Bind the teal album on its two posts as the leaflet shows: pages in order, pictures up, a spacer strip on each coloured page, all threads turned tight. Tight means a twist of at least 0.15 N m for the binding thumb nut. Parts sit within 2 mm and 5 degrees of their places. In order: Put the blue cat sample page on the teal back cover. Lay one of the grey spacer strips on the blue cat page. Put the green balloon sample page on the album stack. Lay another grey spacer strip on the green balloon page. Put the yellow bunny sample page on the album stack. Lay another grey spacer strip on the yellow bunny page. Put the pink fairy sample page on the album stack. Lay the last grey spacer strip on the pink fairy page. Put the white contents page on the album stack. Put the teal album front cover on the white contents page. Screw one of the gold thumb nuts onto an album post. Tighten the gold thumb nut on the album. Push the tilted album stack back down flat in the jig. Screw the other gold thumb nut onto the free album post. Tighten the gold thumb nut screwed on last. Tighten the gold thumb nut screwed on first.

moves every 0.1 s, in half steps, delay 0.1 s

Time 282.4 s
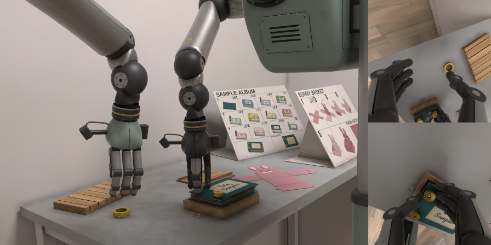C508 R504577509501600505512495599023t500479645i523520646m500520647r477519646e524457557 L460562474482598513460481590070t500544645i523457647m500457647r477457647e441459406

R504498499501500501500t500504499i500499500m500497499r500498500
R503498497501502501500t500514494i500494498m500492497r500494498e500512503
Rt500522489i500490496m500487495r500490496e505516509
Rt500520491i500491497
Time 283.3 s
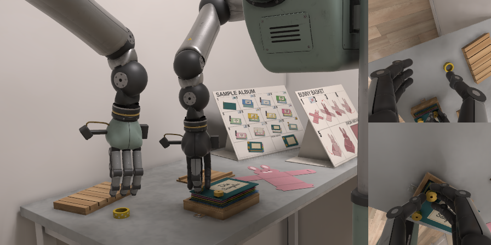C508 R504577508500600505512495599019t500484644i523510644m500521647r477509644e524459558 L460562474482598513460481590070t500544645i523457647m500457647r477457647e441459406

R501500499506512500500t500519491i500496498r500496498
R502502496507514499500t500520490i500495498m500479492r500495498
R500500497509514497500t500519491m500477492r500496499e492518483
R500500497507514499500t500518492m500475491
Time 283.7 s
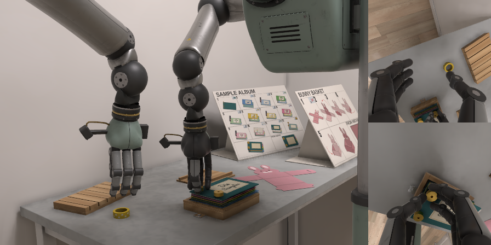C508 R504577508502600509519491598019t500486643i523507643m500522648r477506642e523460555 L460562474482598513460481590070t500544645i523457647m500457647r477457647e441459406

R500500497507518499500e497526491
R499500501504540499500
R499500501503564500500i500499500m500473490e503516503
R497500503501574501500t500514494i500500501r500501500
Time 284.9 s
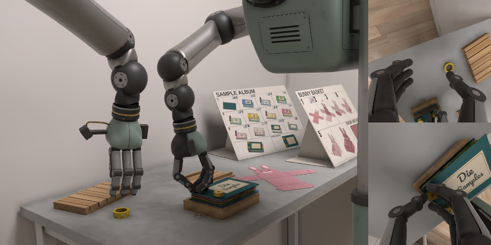C508 R503577508514599501598486514017t500488643i523503642m500523648r477502642e528473561 L460562474482598513460481590070t500544645i523457647m500457647r477457647e441459406

hold
R503500506501496501500t500509497m500484496
R504500504500492503500t500499500m500499500
R504500504500492503500i500501500m500501500r500501500
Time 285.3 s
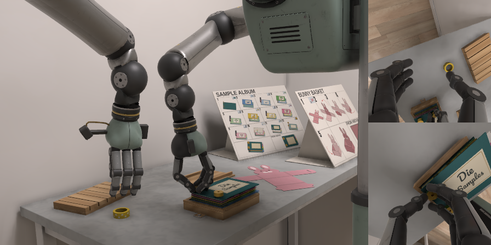C508 R503577508513599501598487516018t500488644i523503642m500524649r477502642e528473562 L460562474482598513460481590070t500544645i523457647m500457647r477457647e441459406

R506498503498496504500t500499500
R507498502500498508500t500499499i500502500m500500499r500502500
R507498502500500511500i500502500m500501499r500502500
R510498502500500511500t500495500i500506501m500504500r500506501
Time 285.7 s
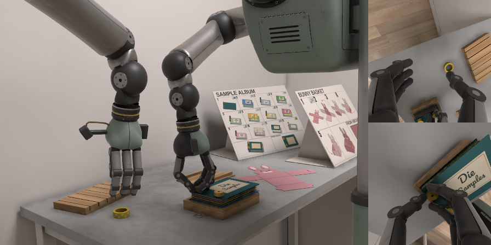C508 R503577509507600501598493518022t500485643i523504642m500525648r477504642e529473564 L460562474482598513460481590070t500544645i523457647m500457647r477457647e441459406

R510496502497492511500t500490501i500514503m500506499r500515503
R508496500495458510500t500488501i500515504m500505499r500516504
R506498500498422507500t500492501i500512503m500501498r500513503
R501498499498400504500t500497501i500507502m500497499r500508502
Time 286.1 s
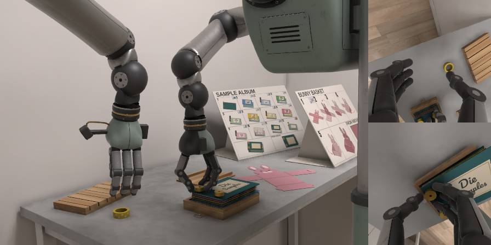C508 R504577509501600500592499539035t500477644i523517645m500530647r477517645e531471567 L460562474482598513460481590070t500544645i523457647m500457647r477457647e441459406

R501498499499392501500i500504501m500496500e488462490
R503498500500390500500m500496500
R503498500500396500500m500496500
R503498500499436501500i500501500r500501500
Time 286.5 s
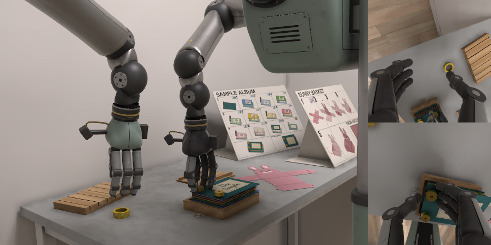C508 R504577509500600501527499596032t500475645i523522646m500525647r477522646e528463564 L460562474482598513460481590070t500544645i523457647m500457647r477457647e441459406

hold
R504500502500498500500
hold
hold
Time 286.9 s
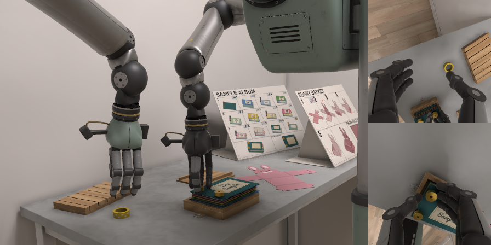C508 R504577509500600500518500598031t500475645i523523646m500524647r477523646e528462563 L460562474482598513460481590070t500544645i523457647m500457647r477457647e441459406

hold
R504500502504504499500t500504500i500497500m500497500r500497500
R506500503510508499500t500505500i500496500m500495500r500495500
R504500502507506499500t500505500i500496500
Rt500504500i500496500m500495500r500496500
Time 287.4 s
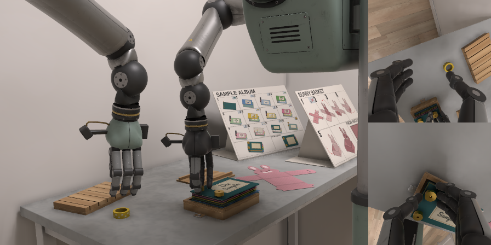C508 R505577509501600504521496598026t500477645i523521646m500521647r477521646e526462561 L460562474482598513460481590070t500544645i523457647m500457647r477457647e441459406

R503500500500502500500t500506498i500498499m500497499r500498499
R503498497t500514495i500494498m500493498r500494498
R503498497t500519491i500492497m500490496r500492497
Rt500516493i500494498
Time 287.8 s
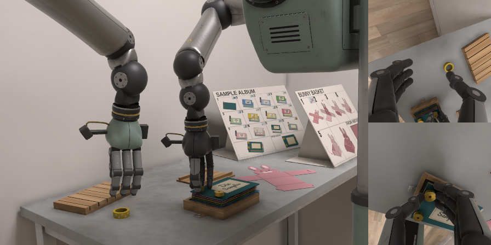C508 R505577509501600505522495597019t500483644i523515645m500520647r477515645e526462560 L460562474482598513460481590070t500544645i523457647m500457647r477457647e441459406

Rt500513495i500495499m500487496r500495499
Rt500510496i500498500r500498500
Rt500508497m500488497
Rt500507498i500501501m500489498r500501501
R501498501500504500500t500513495i500498500m500484496r500498500
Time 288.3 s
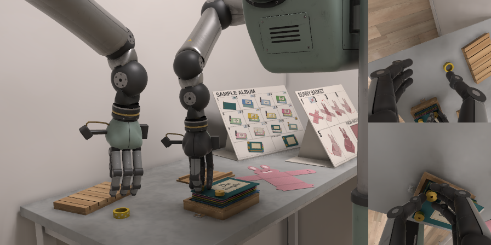C508 R505577509501600505522495597019t500485644i523510644m500521647r477510644e526462560 L460562474482598513460481590070t500544645i523457647m500457647r477457647e441459406

R503498500503510500500t500519491i500495498m500481494r500495498
R501500499503512500500t500520490
R501500499503514500500t500521490i500494498m500479493r500495498
R500498500501526499500
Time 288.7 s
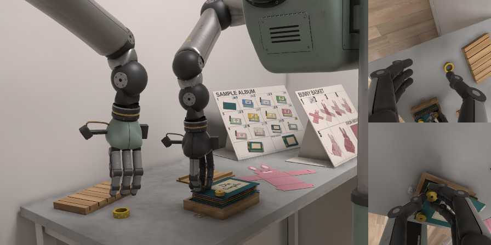C508 R505577509502600507531493595017t500487643i523505642m500522647r477505642e525463559 L460562474482598513460481590070t500544645i523457647m500457647r477457647e441459406

R500498500501548499500t500519491m500477492
R499500501501564499500m500475491r500498500
R500500503500568500500
R501500501500558500500
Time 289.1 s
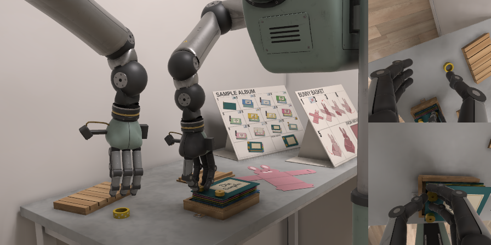C508 R504577509506600506568492573017t500488643i523503642m500523648r477503642e526467560 L460562474482598513460481590070t500544645i523457647m500457647r477457647e441459406

R503500500500540500500
R503500500500528500500
R503500500500524500500
R503500500499522501500t500517492m500473490
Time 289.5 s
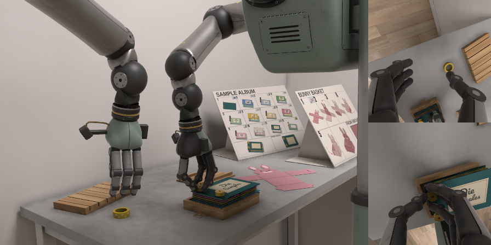C508 R504577509507600505583491554017t500488643i523503642m500523648r477502642e527469561 L460562474482598513460481590070t500544645i523457647m500457647r477457647e441459406

R504498502499524501500
R504500502500524500500
R503500500500524500500
R503498500500524500500
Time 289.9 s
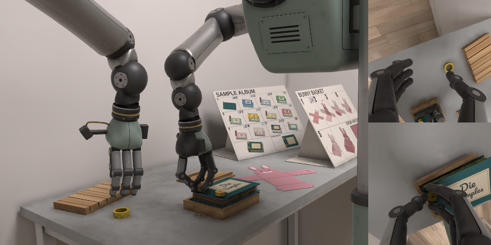C508 R504577509508600503592491539017t500488643i523503642m500523648r477502642e528471563 L460562474482598513460481590070t500544645i523457647m500457647r477457647e441459406

R503500500500524500500
R503500500500524503500
R503498500500524503500
R503500500500518500500i500499500m500472489r500499500
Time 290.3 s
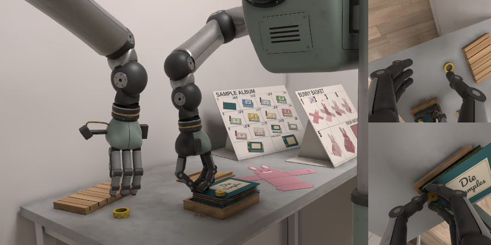C508 R503577510508600502597492523017t500488643i523503642m500523648r477502642e529472564 L460562474482598513460481590070t500544645i523457647m500457647r477457647e441459406

hold
R503498500500496500500
hold
hold
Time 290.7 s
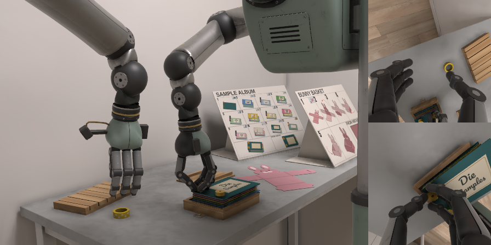C508 R503577510508600502597492523017t500488643i523502642m500524648r477501642e529472564 L460562474482598513460481590070t500544645i523457647m500457647r477457647e441459406

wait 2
R503498500499496501500t500509496m500483495
R503498500499492501500t500501500m500498500
R506498500498494504500t500499500i500501500m500501500r500501500
hold
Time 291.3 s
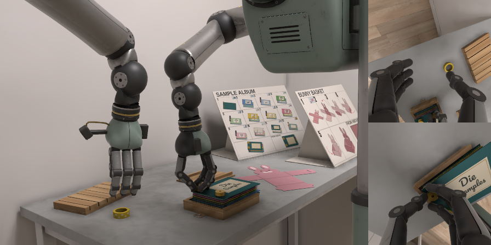C508 R503577510507600502596492527019t500487644i523502642m500524649r477501642e530472565 L460562474482598513460481590070t500544645i523457647m500457647r477457647e441459406

R507498502498500507500t500499499i500502500m500501499r500502500
R508498500498500507500i500502500r500502500
R508498500498502507500t500496500i500505501m500505500r500505501
R507496502498500507500t500490500i500514503m500505499r500515503
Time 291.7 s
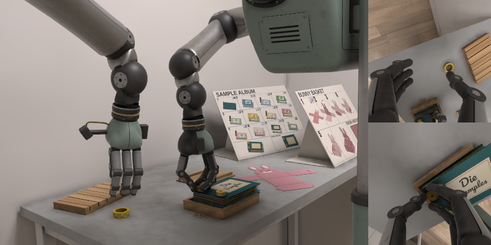C508 R504577510503600501596497527022t500485644i523503642m500525648r477503642e531472567 L460562474482598513460481590070t500544645i523457647m500457647r477457647e441459406

R506488503498496504500t500486501i500518504m500506499r500518504
R506478500500488503500t500489501i500516504m500502499r500516503
R509472495500474503500t500495501i500510502m500500499r500510502
R516472488499460501500i500505501m500497499r500506501
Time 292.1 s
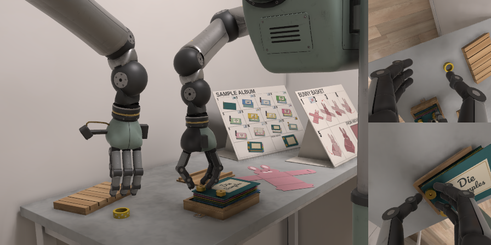C508 R505574510499600500594500534039t500473645i523521646m500531647r477520646e532469569 L460562474482598513460481590070t500544645i523457647m500457647r477457647e441459406

R525484480500442500500i500503500
R532496473500426500500m500497500
R536500469500422500500m500497500
R536500469500424500500m500497500
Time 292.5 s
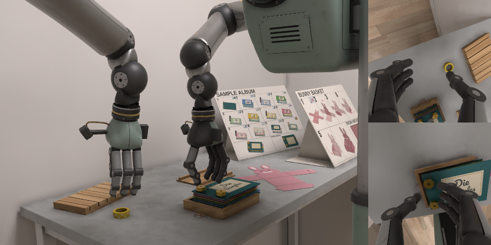C508 R511571505500600500568501573037t500473645i523524646m500528646r477524647e529466566 L460562474482598513460481590070t500544645i523457647m500457647r477457647e441459406

R532500473500434500500
R525500480500448500500
R517500486500466500500
R512500492500480500500
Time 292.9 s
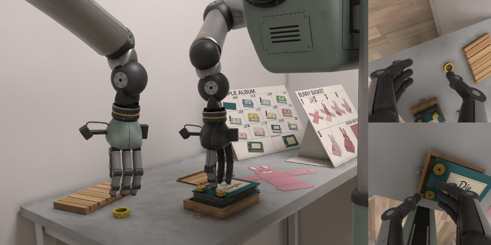C508 R516571499500600500529500596034t500473645i523525646m500525646r477525647e527465562 L460562474482598513460481590070t500544645i523457647m500457647r477457647e441459406

R506500497499490501500
hold
R503498500
hold
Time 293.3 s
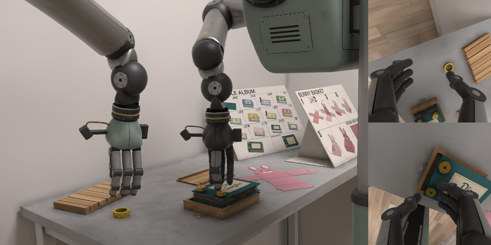C508 R517572498499600499523501597034t500473645i523525646m500525646r477525647e527465562 L460562474482598513460481590070t500544645i523457647m500457647r477457647e441459406

hold
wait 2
R504510502
R508520503
R508520503e499506496
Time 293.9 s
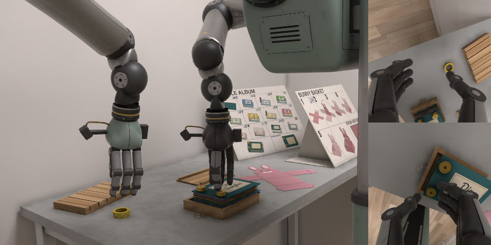C508 R517572498499600499523501597034t500473645i523525646m500525646r477525647e527465562 L460562474482598513460481590070t500544645i523457647m500457647r477457647e441459406

R504516502e497502494
R504510502e500506497
R506506500e503508503
Re503506503
